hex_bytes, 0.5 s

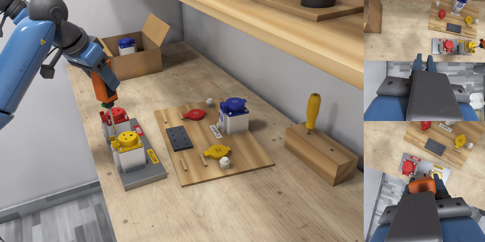R -216 348 757, 29 89 37, 79 0 -61, 46. L -408 306 983, 59 79 15, 25 0 -97, 15. Base. Camera 614, -4 54 84, 100 7 0

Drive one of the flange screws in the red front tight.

9C24CC8828157F77CFACF800800800800800800D75800800800
